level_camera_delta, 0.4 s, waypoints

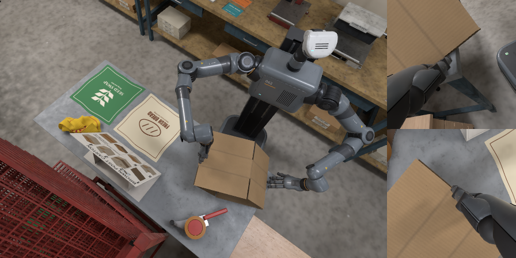R 181 1060 343, 77 62 -18, -60 79 15, 27, tips 58 103 74, 33 140 100, 6 153 101, -22 144 97. L 622 1291 255, 15 99 -4, 96 -16 -23, 26, tips 58 -104 74, 33 -140 101, 6 -153 102, -22 -145 97. Base. Camera 1299, 6 91 42, 100 -7 0

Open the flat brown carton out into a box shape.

R512498497500500499485t500500500i501503496m500489511r500499500 L496500501500501500502i501497496m500496492r500500500 B500500500
